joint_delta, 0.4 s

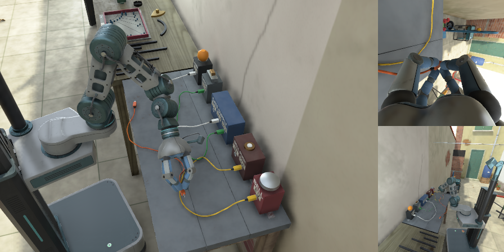R joints 15 22 12 135 50 3 96, 336 -455 106, -22 -79 -57, -79 -20 58, 9, tips 0 -20 155, 11 0 153, 0 8 153, -18 0 155. Torso joints 515. Camera 48 -985 990, 36 60 -71, 86 -52 0

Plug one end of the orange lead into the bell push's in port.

R517494396610390386390491t500512494i488500493m500488492r518499490
